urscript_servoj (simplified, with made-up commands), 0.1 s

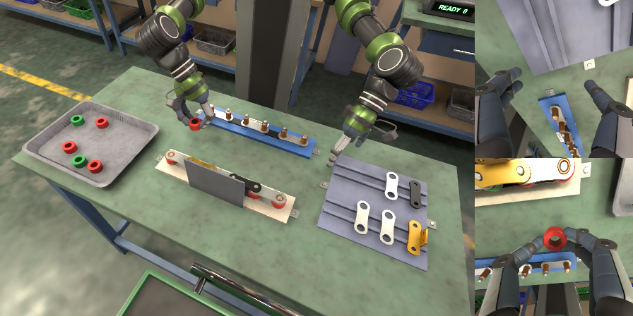R joints 0 -15 107 38 -82 104, 385 -156 939, 0 -2 -100, -27 -96 2, 27, tips 0 -22 145, 12 23 147, -12 22 146. L joints 17 -16 105 34 -67 117, 392 259 914, -1 1 -100, 78 -62 -2, 98, tips 0 58 145, 12 -57 147, -12 -57 146. Torso joints 816. Base. Camera 884 43 1439, -62 -9 -78, -18 98 2
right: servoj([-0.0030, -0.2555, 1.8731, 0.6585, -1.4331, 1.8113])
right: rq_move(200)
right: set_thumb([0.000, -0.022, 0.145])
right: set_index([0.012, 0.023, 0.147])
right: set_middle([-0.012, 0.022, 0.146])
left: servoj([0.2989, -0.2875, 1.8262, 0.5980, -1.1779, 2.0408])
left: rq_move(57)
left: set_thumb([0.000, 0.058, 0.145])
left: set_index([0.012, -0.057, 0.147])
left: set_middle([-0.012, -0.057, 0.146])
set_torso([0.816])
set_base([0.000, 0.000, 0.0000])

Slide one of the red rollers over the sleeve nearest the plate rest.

right: servoj([-0.2205, -0.2610, 1.8969, 0.6342, -1.3416, 1.9627])
right: rq_move(230)
right: set_thumb([0.000, -0.014, 0.142])
right: set_index([0.012, 0.015, 0.145])
right: set_middle([-0.012, 0.016, 0.144])
left: servoj([0.4394, -0.1951, 1.7355, 0.5685, -1.1453, 2.0962])
left: rq_move(56)
left: set_index([0.012, -0.056, 0.147])
